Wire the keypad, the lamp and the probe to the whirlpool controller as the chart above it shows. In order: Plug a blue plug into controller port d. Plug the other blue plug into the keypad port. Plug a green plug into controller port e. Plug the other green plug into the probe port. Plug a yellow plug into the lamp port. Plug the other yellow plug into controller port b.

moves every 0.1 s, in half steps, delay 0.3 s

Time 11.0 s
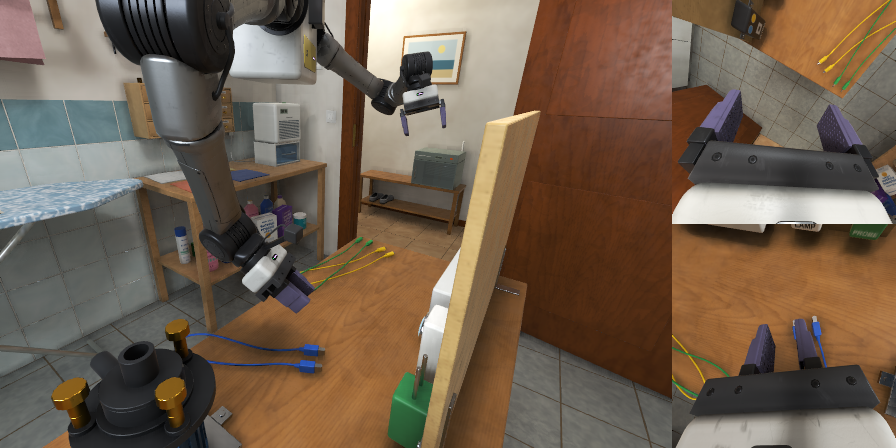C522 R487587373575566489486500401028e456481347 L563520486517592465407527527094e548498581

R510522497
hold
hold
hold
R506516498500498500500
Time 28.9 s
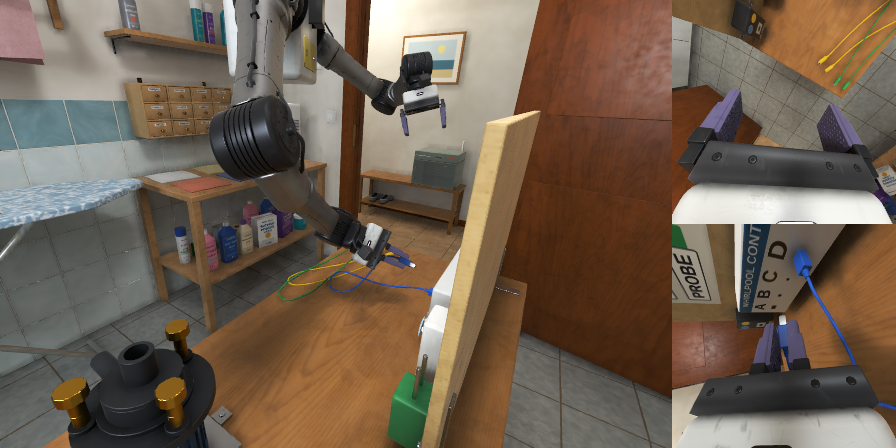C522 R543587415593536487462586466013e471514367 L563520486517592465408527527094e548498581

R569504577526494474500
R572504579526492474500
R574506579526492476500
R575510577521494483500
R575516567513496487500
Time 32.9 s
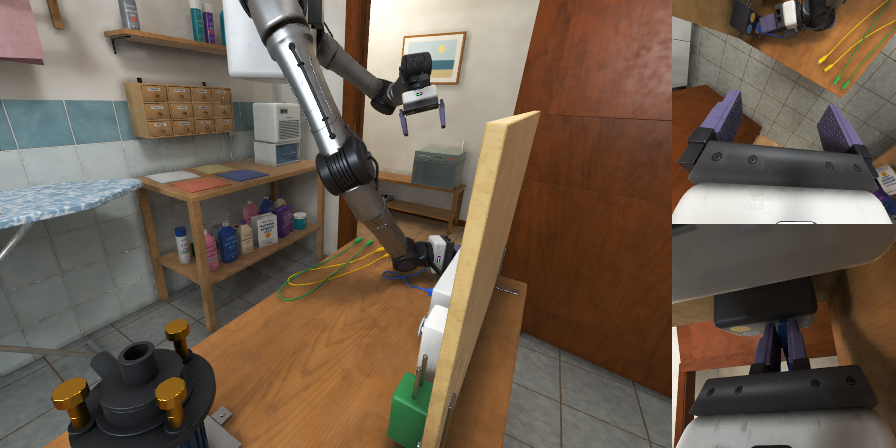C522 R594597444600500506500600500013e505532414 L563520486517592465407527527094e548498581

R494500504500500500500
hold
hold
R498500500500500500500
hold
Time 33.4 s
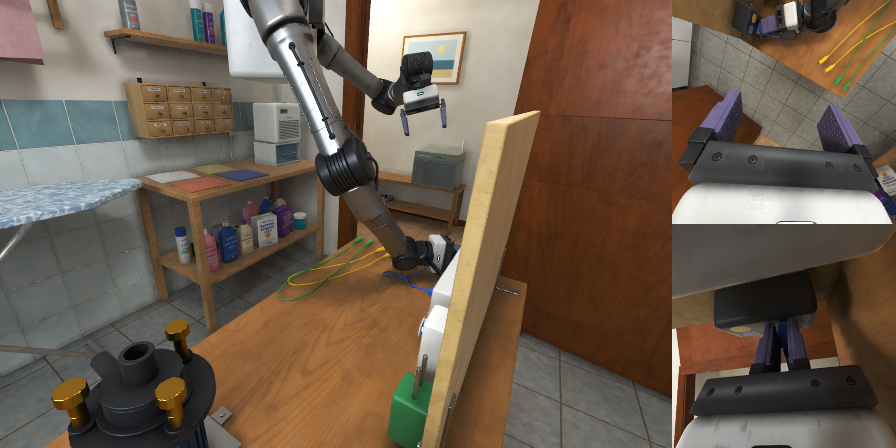C522 R594597444600501505499600501013e504533414 L564520486517592465408527527094e548498581

hold
hold
R500500500
hold
hold
hold
R500500500500500500515
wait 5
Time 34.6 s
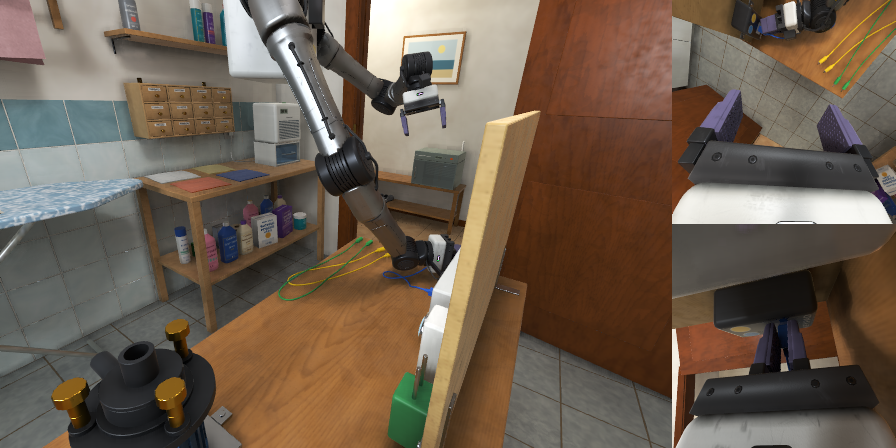C522 R594597444600501505499600501013e504533413 L563520486517592465408527527094e548498581

hold
hold
R478500501
R454498503
R431492511494494498500
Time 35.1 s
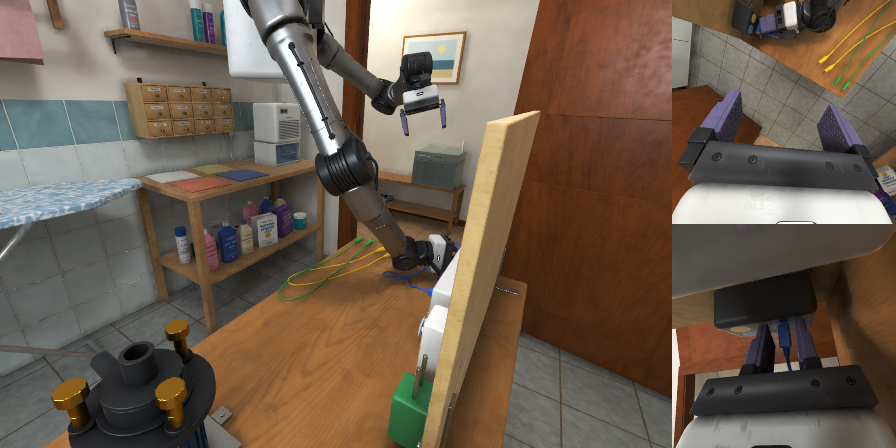C522 R594597444600501505499600501028e504533413 L563520486517592465408527527094e548498581

R425482523486488497500
R438476528478482496500
R456476529472480494500
R468480528469478492500
R470484528470476494500
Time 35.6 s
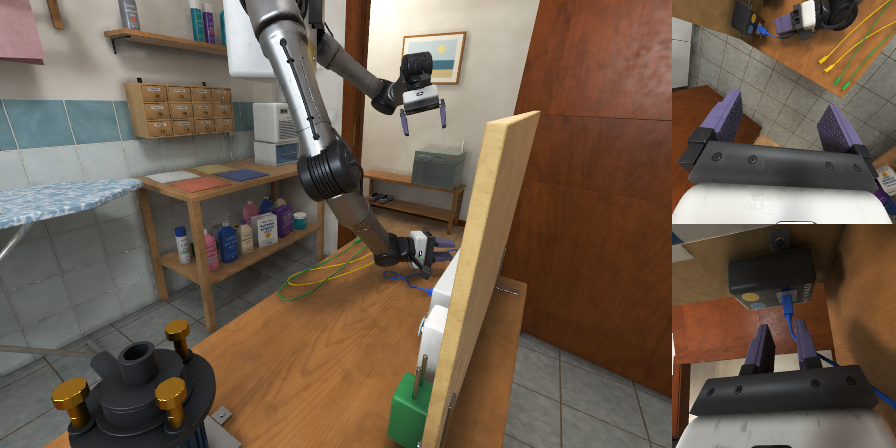C522 R580594447599501510500600494028e496533405 L563520486517592465408527527094e548498581

R470486524470476494500
R470486524470476494500
R470488524470476494500
R468488526470476494500
R468490526470476494500
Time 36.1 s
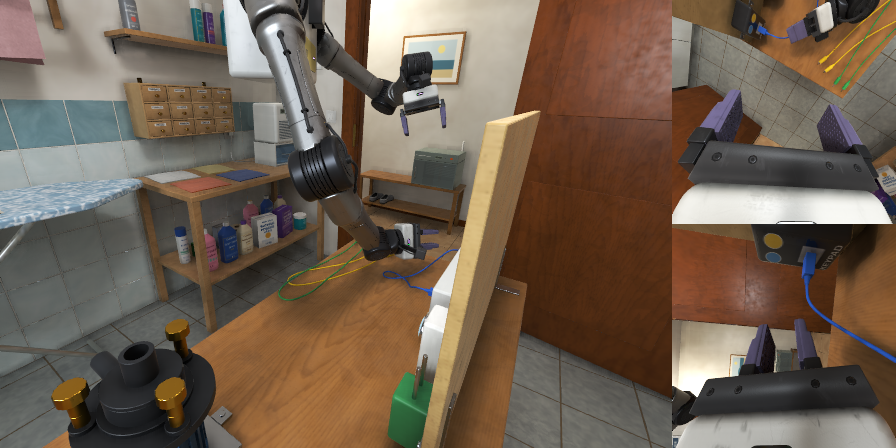C522 R571590454596501528508595470028e493530395 L563520486517592465408527527094e548498581

R466492526470476494500
R468492524470476494500
R468492524470478494500
R466494524470478494500
R466496524470476494500e505484482
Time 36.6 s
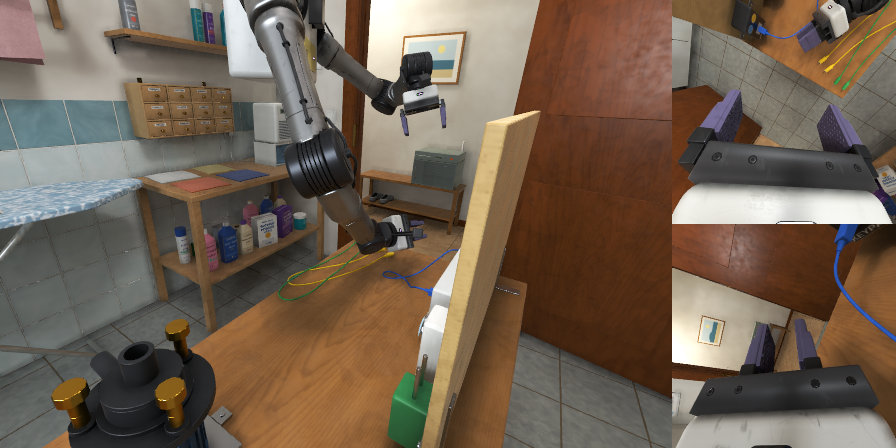C522 R562587461587508548523581446028e492527388 L563520486517592465408527527094e548498581

R466498524470476494500e507484483
R466498524470476494500
R464500527470476496500
R464500525470478496500
R466502524470478494500
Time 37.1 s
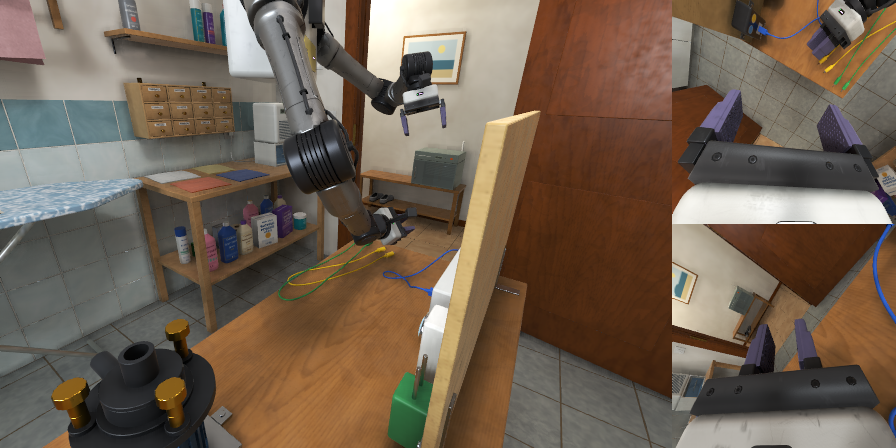C522 R553585468576519562539562432028e493523383 L563520486517592465408527527094e548498581

R466504524470476494500
R466504524470476494500
R465504522468476494500e518490497
R465506522468476494500e534486500
R467508522470476494500e546482505
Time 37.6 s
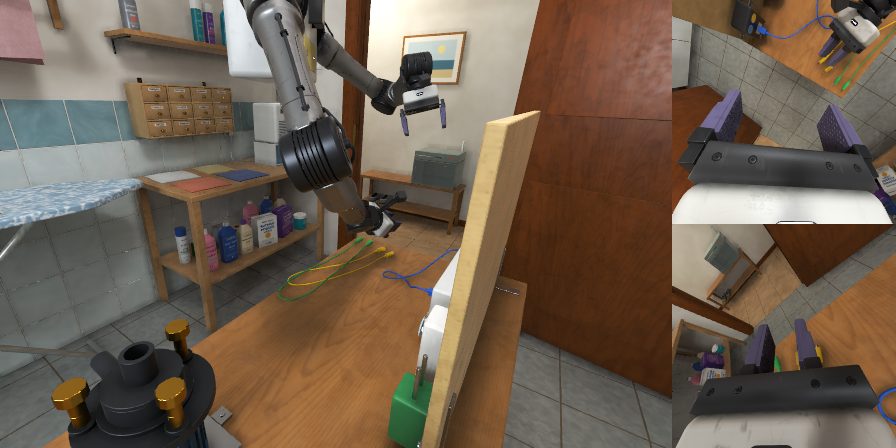C522 R544586474564535569556540428028e491522381 L563520486517592465408527527094e548498581

R466510524470478494500
R465510522470478494500
R463512523468476494500
R464518525470476496500
R466534532474482496500
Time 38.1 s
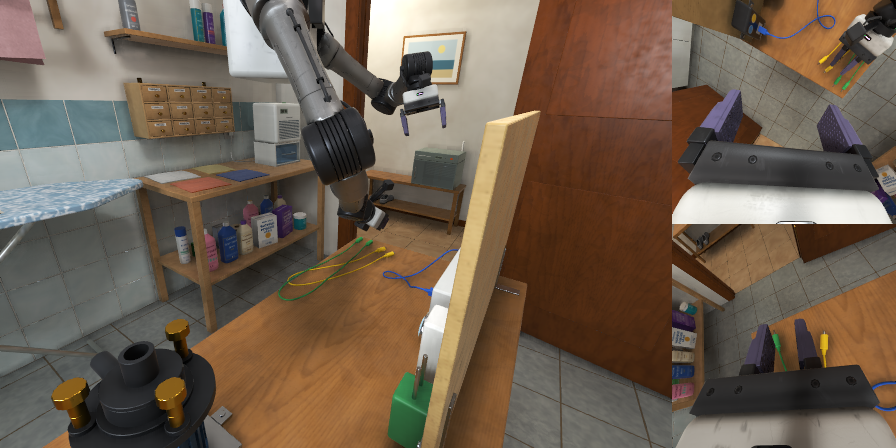C522 R535588480552551569572517433028e500518381 L563520486517592465408527527094e548498581

R470550536482488497500
R484552531490492499500
R497542518
R504522506
R502508502
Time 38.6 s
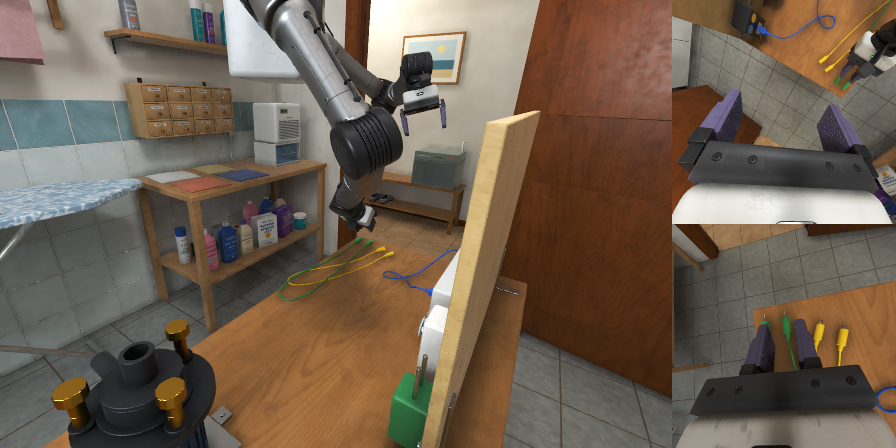C522 R526596488543564564583500444028e512518391 L563520486517592465407527527094e548498581

R500500500
hold
R502502500
R506516504
R511530509500502500500
R513538513
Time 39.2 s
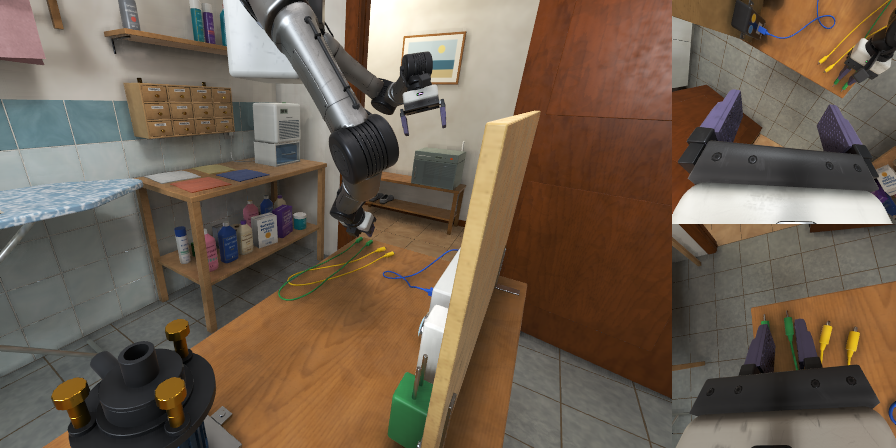C522 R527601490542565563583500445028e511521396 L563520486517592465408527527094e548498581

R513540513
R509536511500500502500
R507528510
R502516506
hold
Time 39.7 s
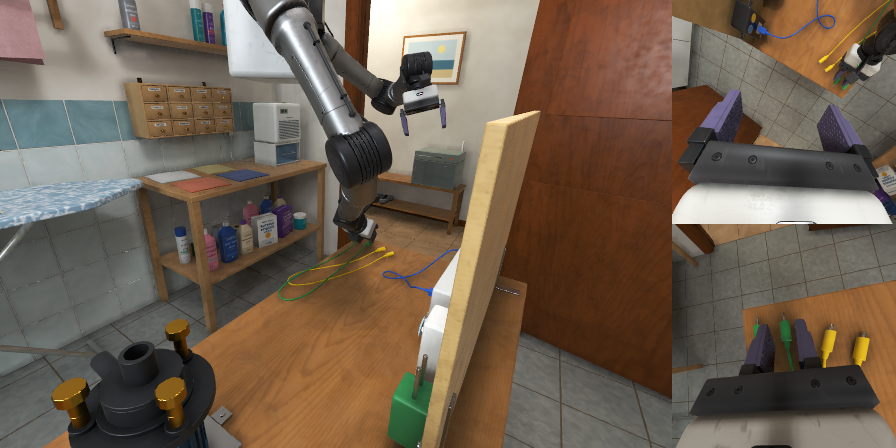C522 R529608492543565563583500444028e509525401 L563520486517592465408527527094e548498581

R502500498500500500472
hold
hold
hold
R500500500
hold
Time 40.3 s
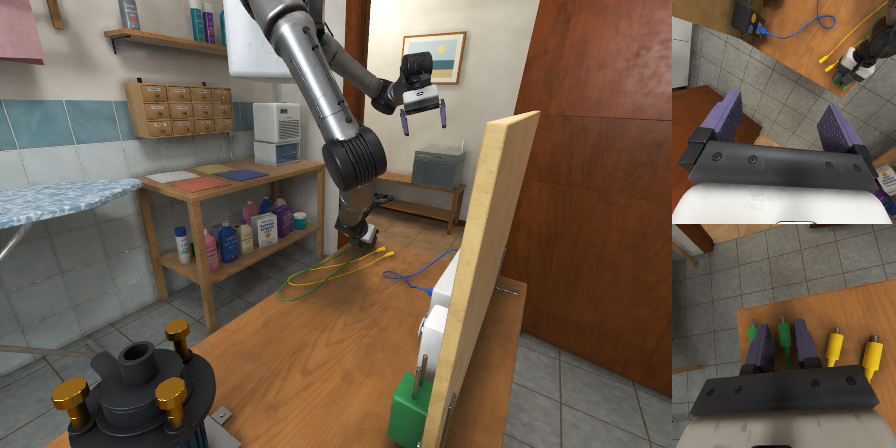C522 R530612493542565563583501444027e508527403 L563520486517592465408527527094e548498581

hold
hold
hold
hold
R500484500
R500462500
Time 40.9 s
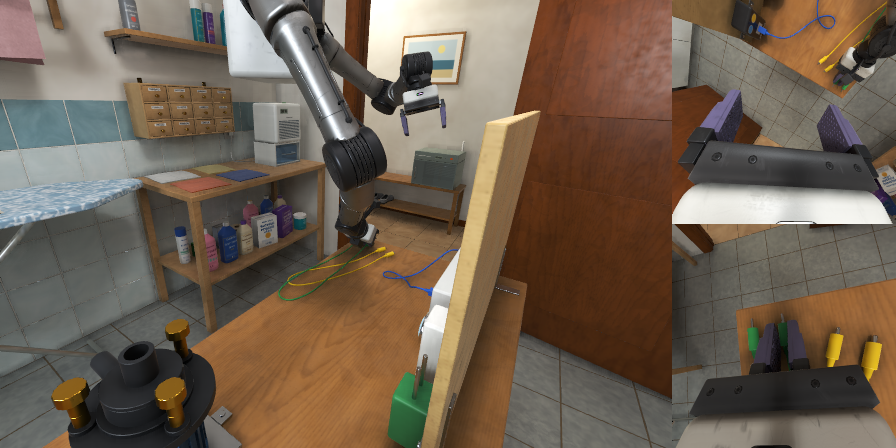C522 R530612493542565563583501444012e508527403 L563520486517592465408527527094e548498581

R502434498500504500500
R502416494500508500500
R499412478498518502500e527460460
R499420458496528502500
R500442442494534504500
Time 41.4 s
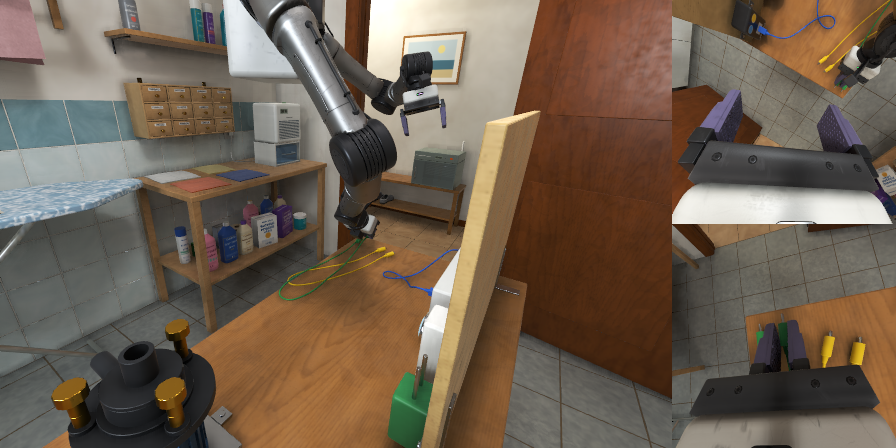C522 R530602493544565562582501442012e511523400 L563520486517592465408527527094e548498581

R501466432492536507500
R503486428493536509500
R503496426491536511500
R505502427491534511500
R505502427493534511500
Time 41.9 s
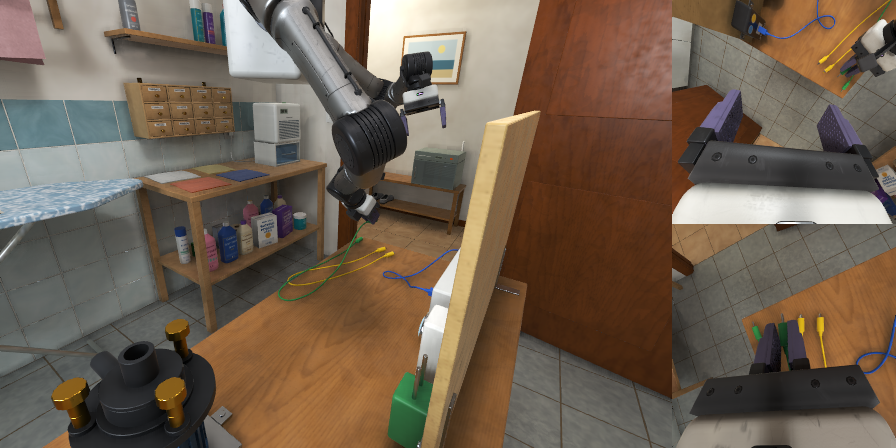C522 R530587482554569548566500425012e513515388 L563520486517592465408527527094e548498581

R505504425495536510500
R503504424497536510500e480484467
R505504423496536506500
R507504421498536502500
R503504422500536500500
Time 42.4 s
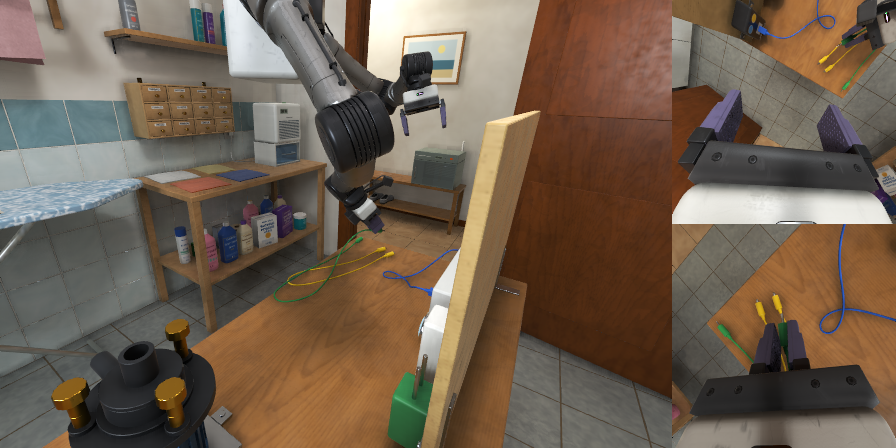C522 R531587460559578523536500407012e506512379 L563520486517592465408527527094e548498581

R503504422500536496500
R505504423499536492500
R505506425499536490500
R503506428499534488500
R503506428497534486500
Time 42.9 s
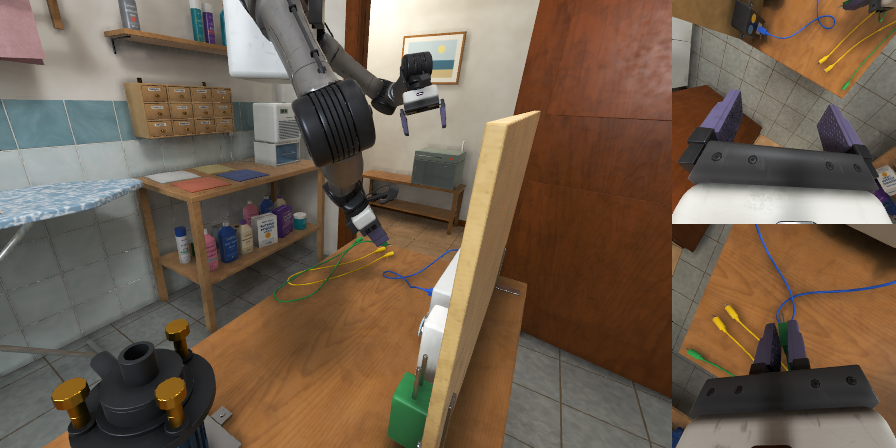C522 R532588440563578503504500400012e498509370 L563520486517592465408527527094e548498581

R505504427497534486500e479496489
R505504427497534486500e483496491
R505504425495536488500e483498491
R505506423495536490500e485498493
R510510417495532492500
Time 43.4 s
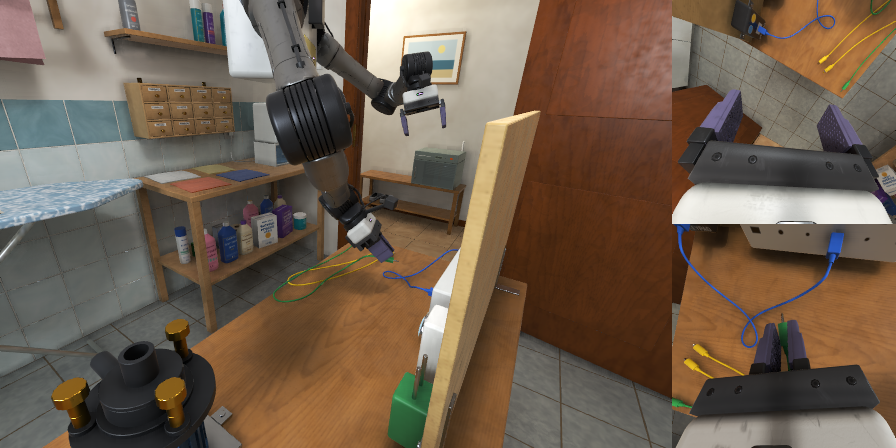C522 R533589421569570481473500404012e490507365 L563520486517592465408527527094e548498581

R518514413498528494500
R529520424498520498500
R538522443500510500500
R540516463
R530506476
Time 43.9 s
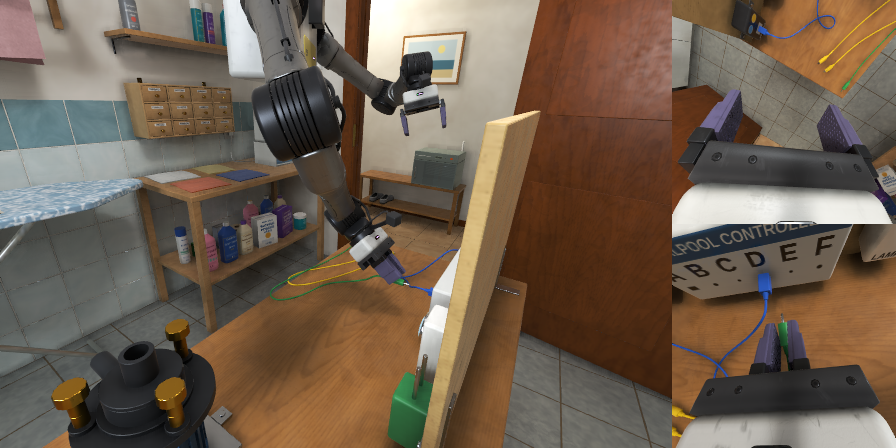C522 R536592399565564459447500415012e486506363 L563520486517592465408527527094e548498581

R515500489
hold
hold
R500500500
R502500498
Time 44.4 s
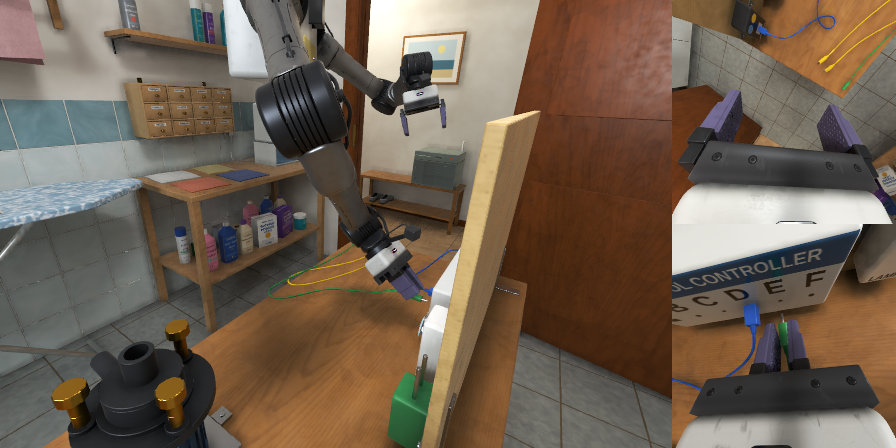C522 R544594392564565458445500417012e488504362 L563520486517592465408527527094e548498581

R504502496
R508502495
R510502495
R510500493
R510500493
R510500493
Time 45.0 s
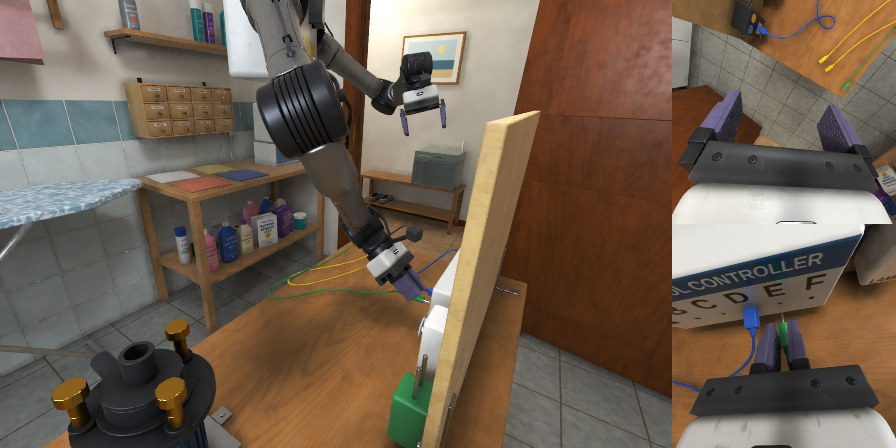C522 R545595391564564458445500417012e488504362 L563520486517592465408527527094e548498581

R510500493
R510498493
R510498493
R510498493
R512498493498502498500
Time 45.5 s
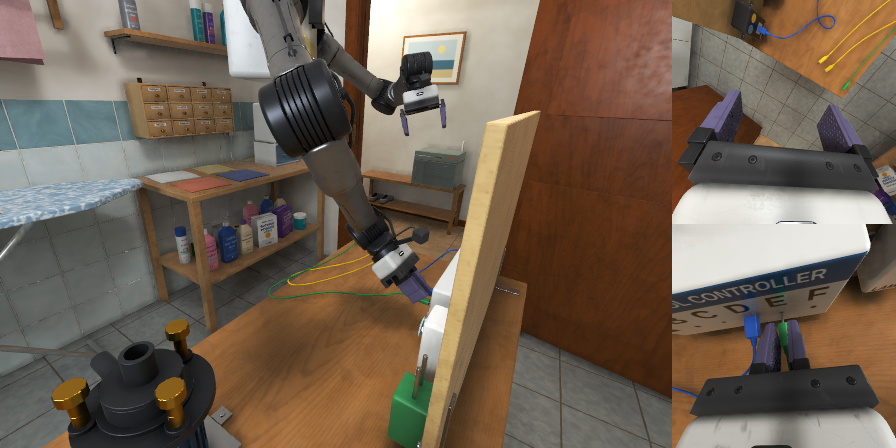C522 R547595389564564458445500417012e489504362 L563520486517592465408527527094e548498581

R513498491
R515496489
R515496489
R517496487498500496500
R521496485
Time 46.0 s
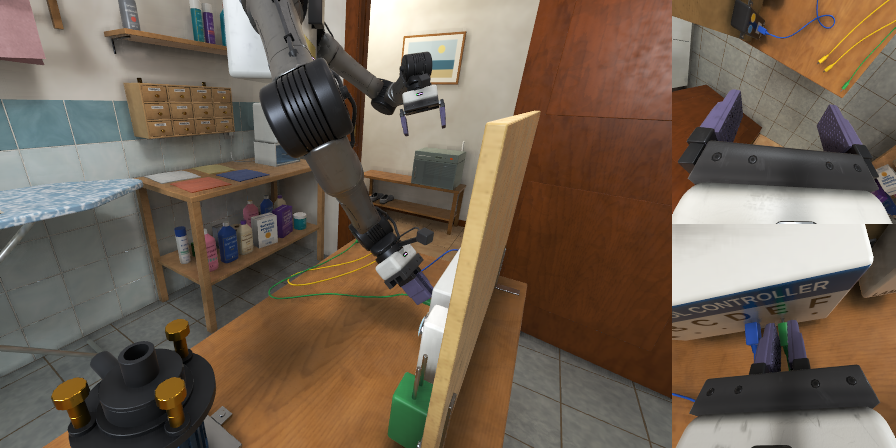C522 R549595388563565457444500417012e490504362 L563520486517592465407527527094e548498581

R525494482
R527494482
R523494484
R521494485496500494500
hold
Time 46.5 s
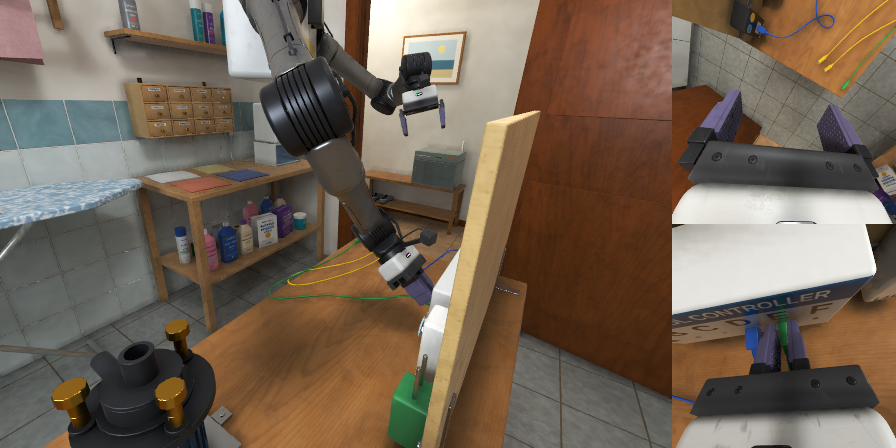C522 R550595387563565458445500417012e490503362 L563520486517592465407527527094e548498581

hold
R517494489498500496500
R511496491
R508498493498500498500
R504498498
R498500500500500500500
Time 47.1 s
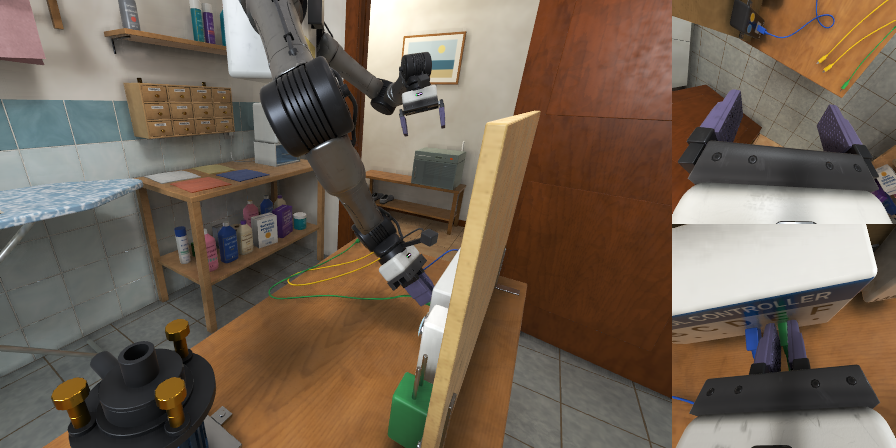C522 R550595387563565458445500417012e490503362 L563520486517592465407527527094e548498581

R494500502
hold
R494502504
hold
hold
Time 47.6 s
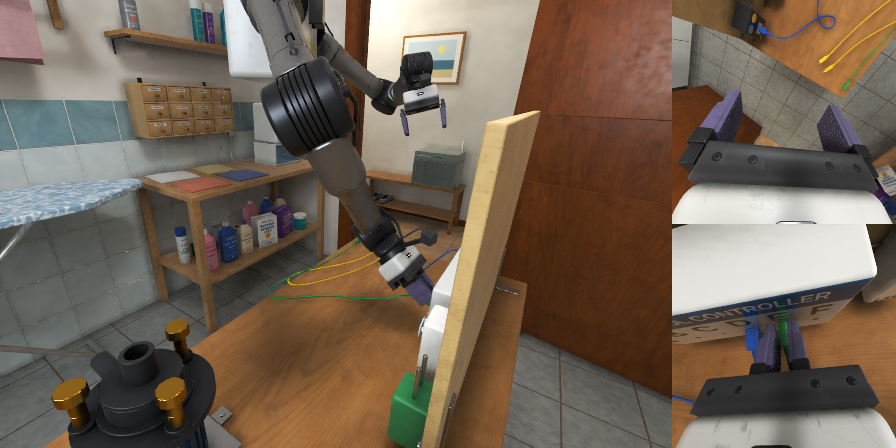C522 R550595387564565458445500417012e490503362 L564520486517592465408527527094e548498581

R494502502500500502516
hold
hold
hold
hold
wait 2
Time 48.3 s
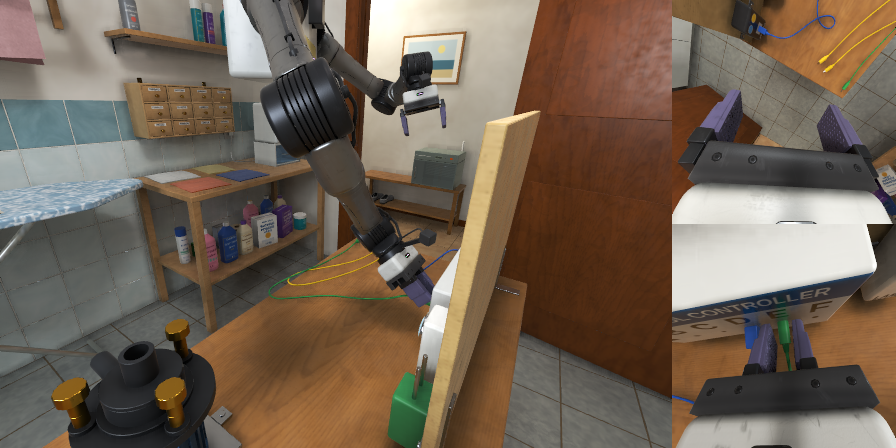C522 R549595388563565458445500417027e490504363 L563520486517592465408527527094e548498581

hold
R487486509
R473474522e495488490
R463468549500496500500e496492494
R463468573500490500500e498502500
R468478586502478502500
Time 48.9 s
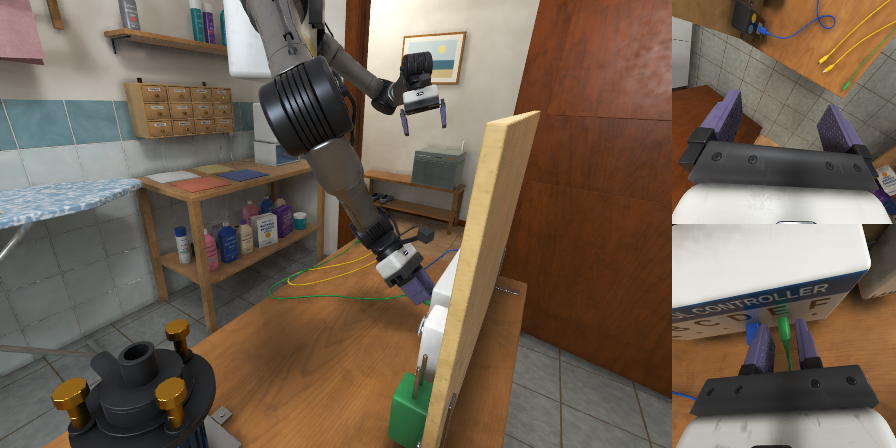C522 R548593389563565458445499417028e489503362 L563520486517592465408527527094e548498581

R476486588504468506500
R479492582505462510500
R483494575505462512500
R483496573505464514500
R483496571503464514500
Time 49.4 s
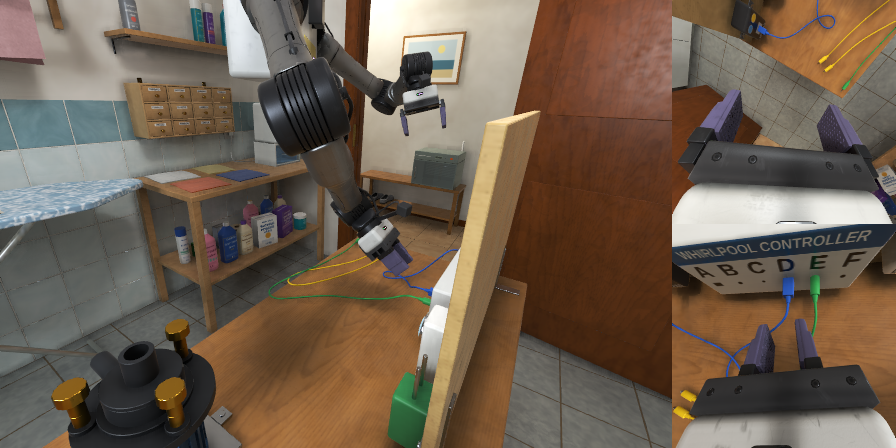C522 R540587408568568471460500408028e489503362 L563520486517592465407527527094e548498581

R481496571503464514500
R479498572501464514500e527500512
R479498574501462514500
R481500575501462510500
R479502576500462506500
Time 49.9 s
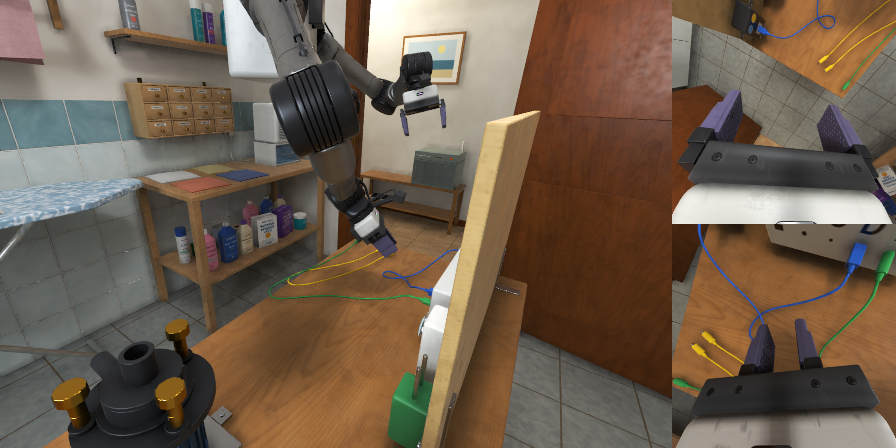C522 R535586427565576495493500400028e492504363 L563520486517592465408527527094e548498581

R479502576500462502500
R481502573502462496500
R481502573503462492500
R481504573505462490500
R481506571507464487500e520520531
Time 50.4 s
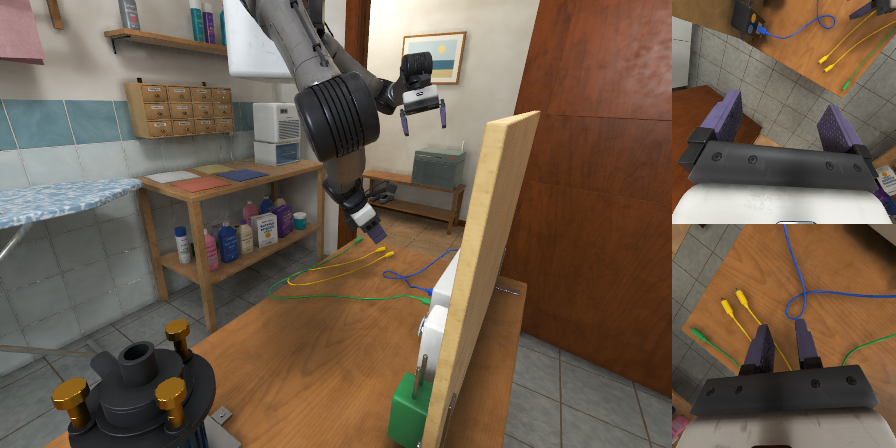C522 R530586447558580516527500404028e499506369 L563520486517592465408527527094e548498581

R483506571507464487500e520520531
R483506571509464487500e516520531
R481506571509464489500
R479508572509464491500
R477512578508464493500
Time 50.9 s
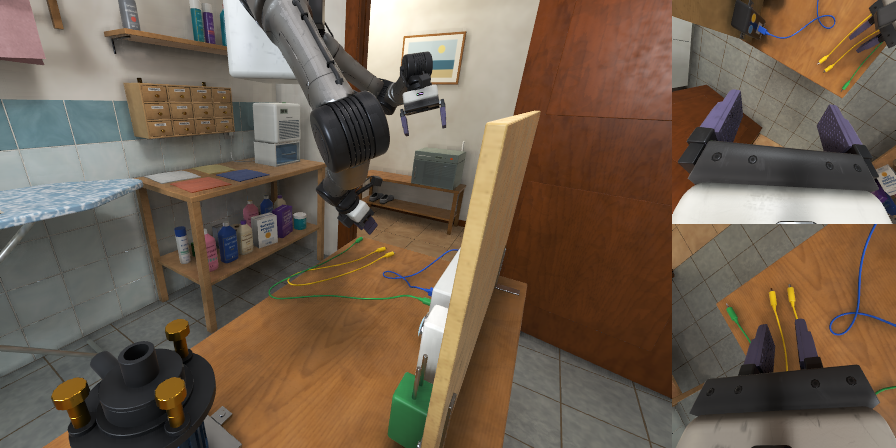C522 R525587466557572540557500418028e504512377 L563520486517592465408527527094e548498581

R476518584506464496500
R483530579504474498500
R493544567502484500500
R499548544
R504540524
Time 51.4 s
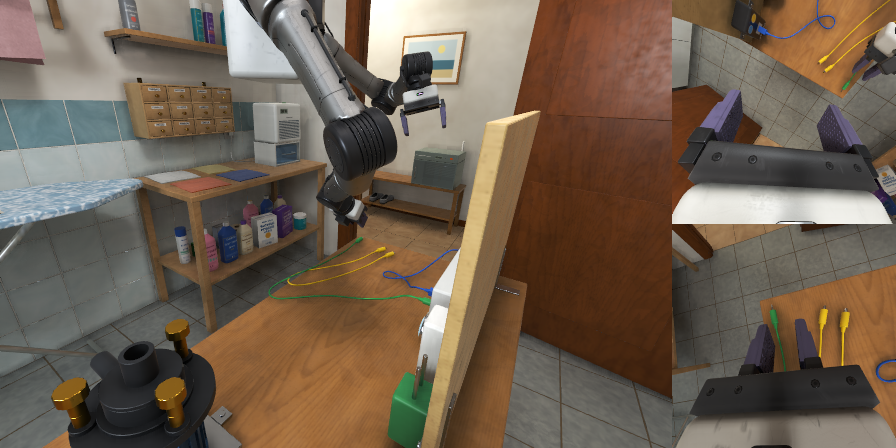C522 R520590485547566559579500438028e509518388 L563520486517592465408527527094e548498581

R505522508
R502508500
hold
hold
R504516506
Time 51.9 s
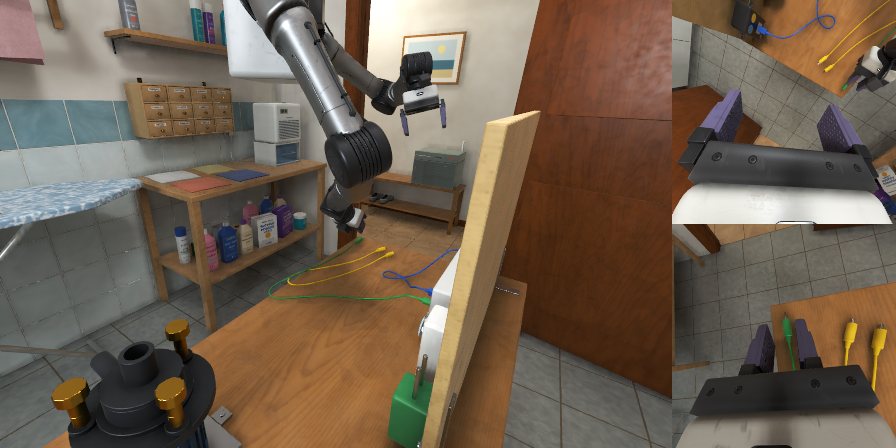C522 R520600495542565563583500444028e509524399 L563520486517592465408527527094e548498581

R507532512
R509542515500500498500
R509542513
R507536510
R505528508e498510522
R502516506
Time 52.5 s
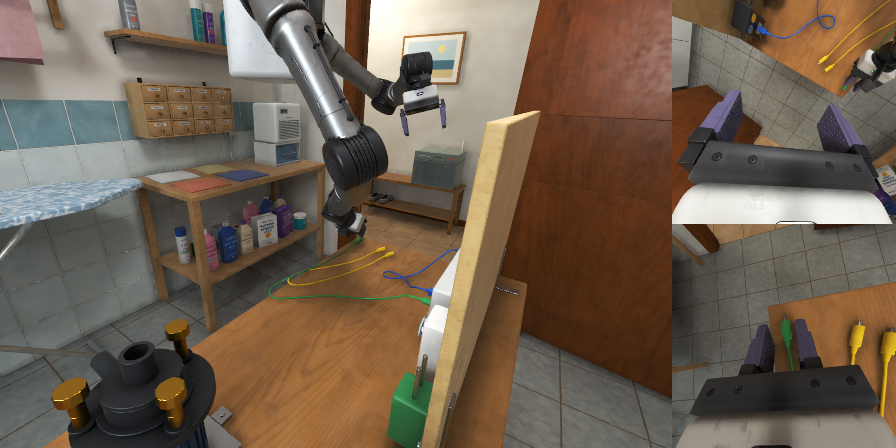C522 R521606497543565563583500444028e508527402 L563520486517592465408527527094e548498581

hold
hold
R500500498500500500472
hold
hold
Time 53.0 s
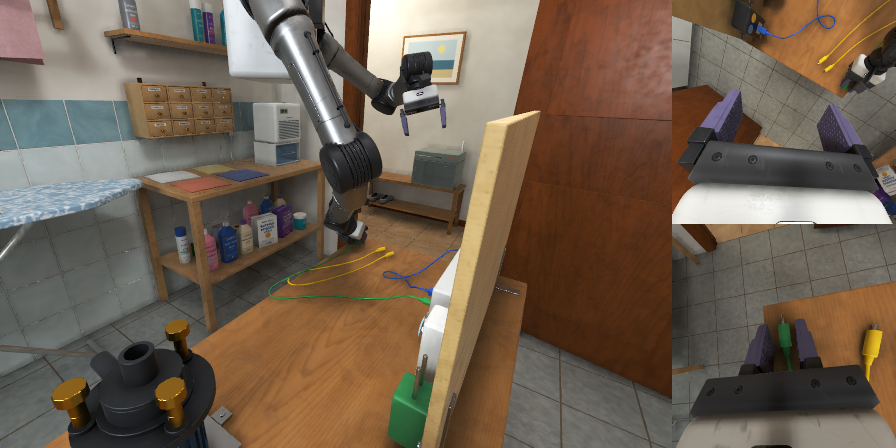C522 R522612499543565563583500444028e506529407 L563520486517592465408527527094e548498581

hold
hold
hold
hold
hold
R500482500
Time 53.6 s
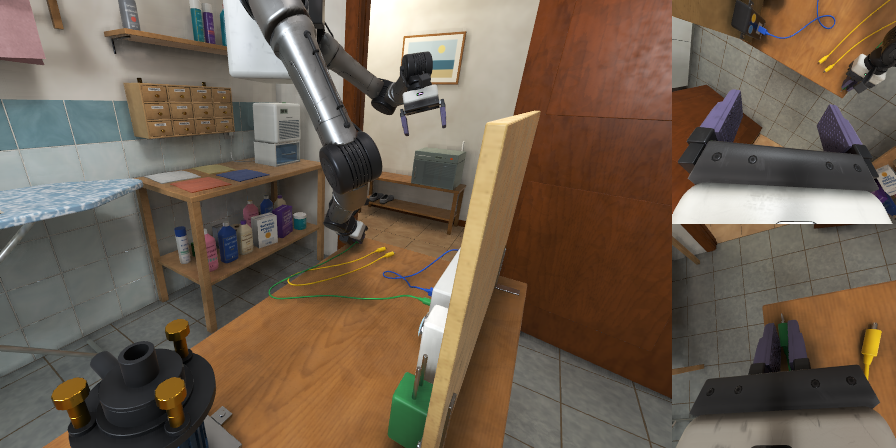C522 R522612499543565563583500444013e506529407 L563520486517592465408527527094e548498581

R500458500
R502428496500502500500
R501410490500504500500
R496408466500510502500
R492418440498518502500
R488446411496526502500
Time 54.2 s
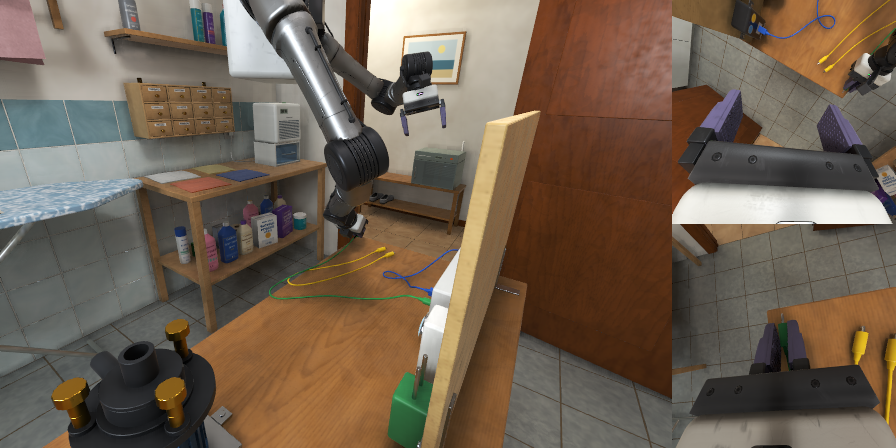C522 R522603498543565563583499444012e510526403 L563520486517592465408527527094e548498581

R487474393496530504500
R486494385494534506500e449474421
R486500383493536509500e451470429
R486502383491536511500e451468433
R488504383491536511500e452464437
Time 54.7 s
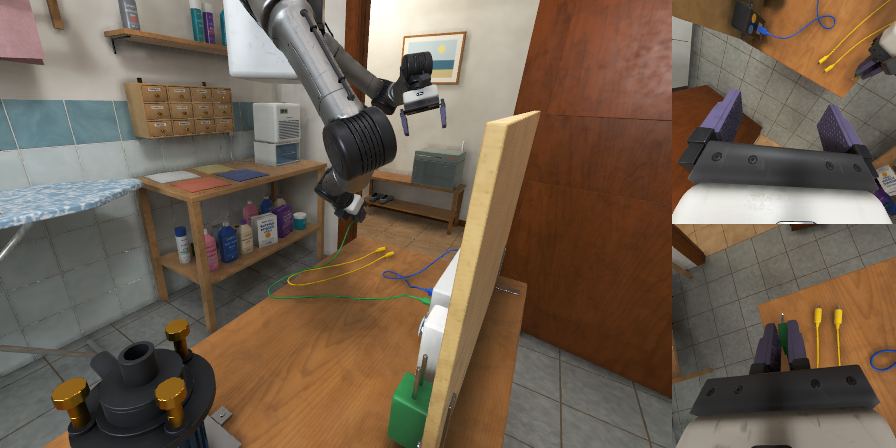C522 R520586481552567553572500430012e507517385 L563520486517592465408527527094e548498581

R488504381493536511500e452460439
R488502381495536510500e452456443
R488504383495536510500e452454447
R486504385496536506500e453454453
R486504385498536502500
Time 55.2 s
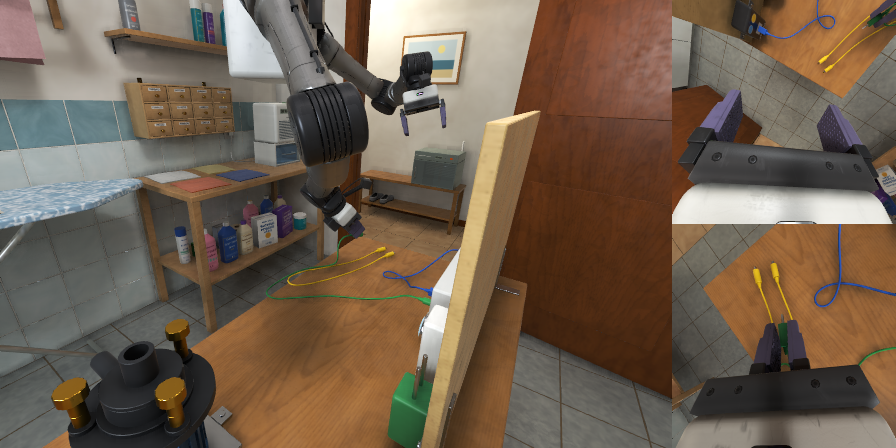C522 R516586450558575530546500411012e494508367 L563520486517592465408527527094e548498581

R488504383500534500500
R488504383500534498500
R488504383500536494500
R486504385499536490500
R486506383499536486500
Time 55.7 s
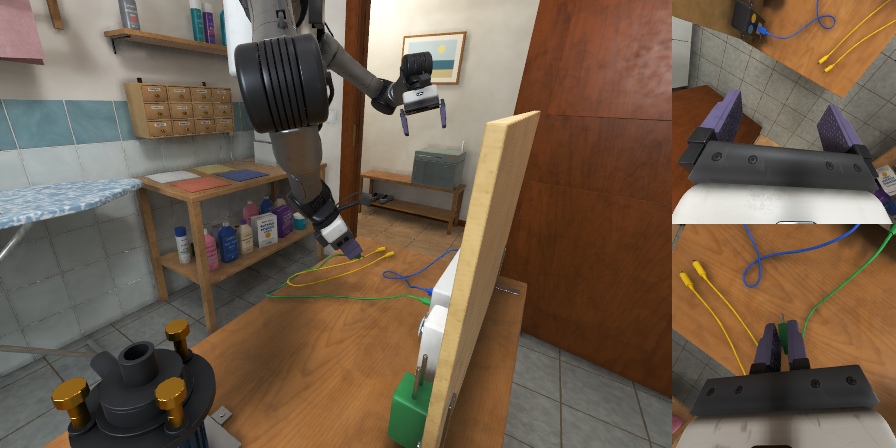C522 R513587422560579511518500402012e481495355 L563520486517592465408527527094e548498581

R488506383497534486500e477474486
R488506383497536486500e483480489
R490504382497536486500e485482491
R488504385495536488500
R488504383495534490500
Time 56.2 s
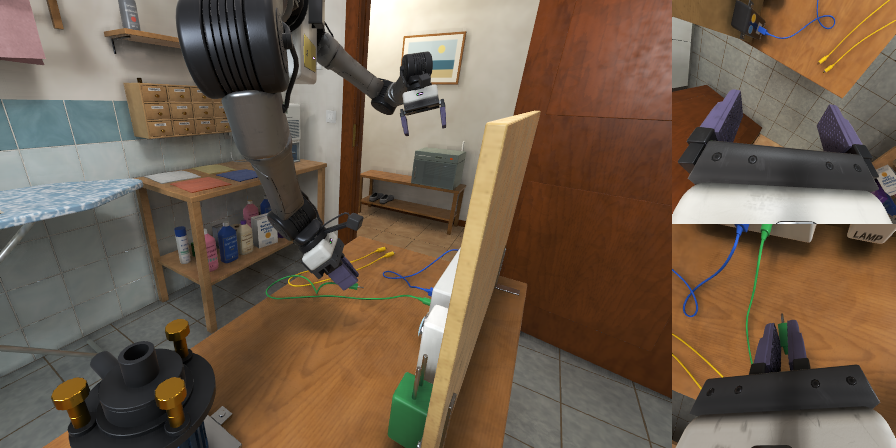C522 R509589388567573488483500401012e471487349 L563520486517592465408527527094e548498581

R488506383496532494500
R492508386498526496500
R499510394498520498500
R516518411
R531524432500506500500
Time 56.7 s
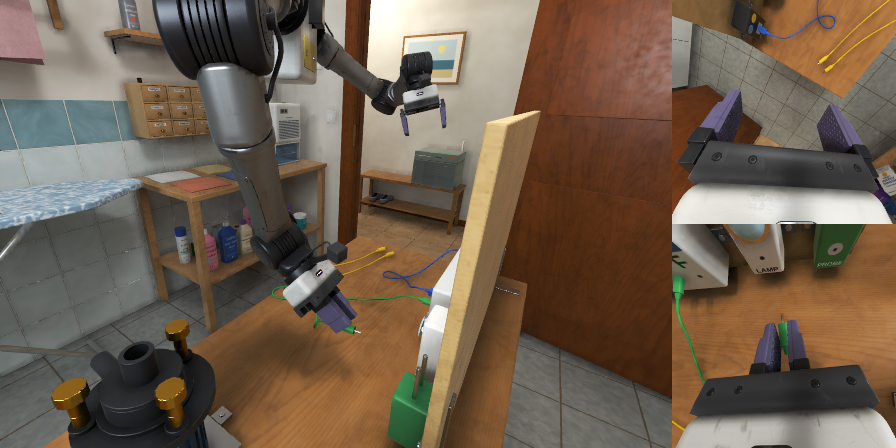C522 R506590357567566465453500412012e468483347 L563520486517592465408527527094e548498581

R537518457
R533508478
R519500489
hold
hold
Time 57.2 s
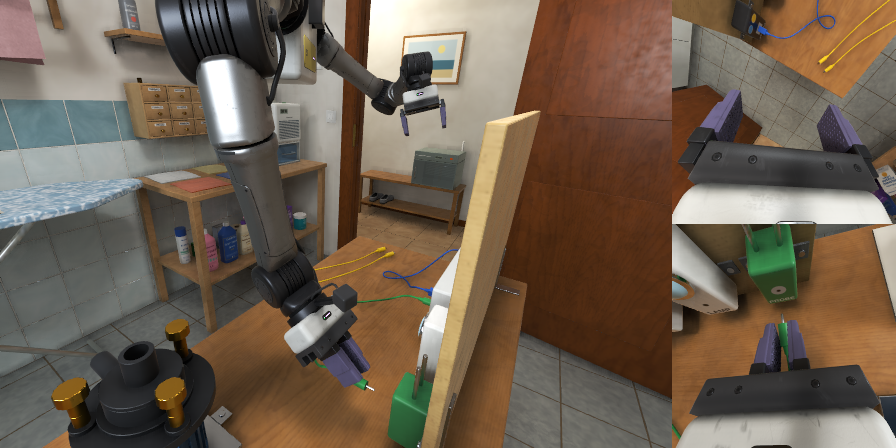C522 R510594337564565458445500417012e469484348 L563520486517592465408527527094e548498581

hold
R502500500
R506502498
R510502495
R510500493
R510500493
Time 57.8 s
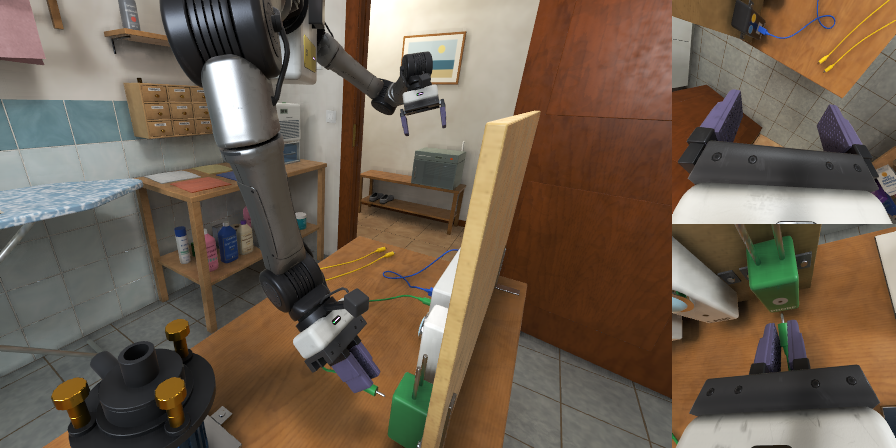C522 R513595335563565458445500417012e469484348 L563520486517592465408527527094e548498581

R510500493
R510500495
R510500495
R510500493
R510500493
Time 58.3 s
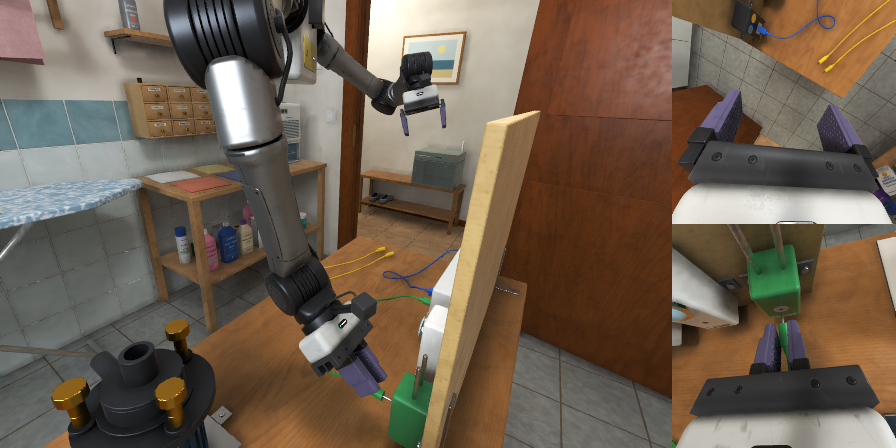C522 R515595333564565458445500417012e470485348 L563520486517592465408527527094e548498581

R510498493
R512498493498500498500
R513498491
R517496489
R515496489
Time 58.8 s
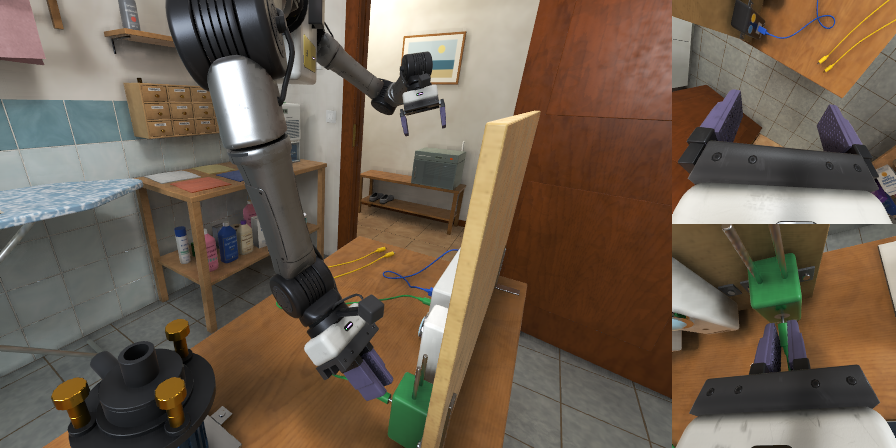C522 R517595332563565458445500417012e471485348 L563520486517592465408527527094e548498581

R519496487e512502501
R521496485498500496500
R525494484
R525494484
hold
